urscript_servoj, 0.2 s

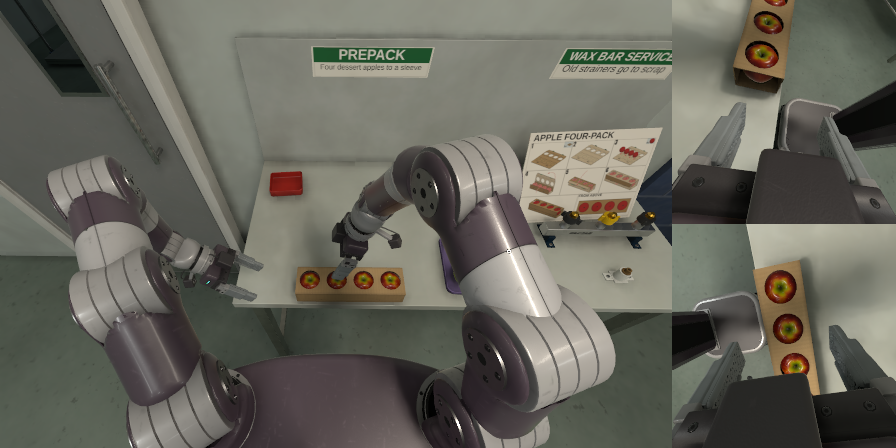R joints -17 14 43 92 38 31 -105, 404 -5 187, 0 33 -94, 100 -1 0, 94. L joints 31 54 12 102 -134 -58 19, 369 213 124, -8 -77 -63, -99 2 10, 80. Torso joints 796. Base. Head 0 53. Camera 17 2 843, 60 0 -80, 0 -100 0
servoj([-0.3051, 0.2372, 0.7506, 1.6088, 0.6707, 0.5386, -1.8346]) # right
rq_move(0) # right
servoj([0.5407, 0.9471, 0.2096, 1.7738, -2.3302, -1.0194, 0.3295]) # left
rq_move(39) # left
set_torso([0.796])
set_base([0.000, 0.000, 0.0000])
set_head([0.0010, 0.9289])

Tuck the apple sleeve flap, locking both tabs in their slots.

halt
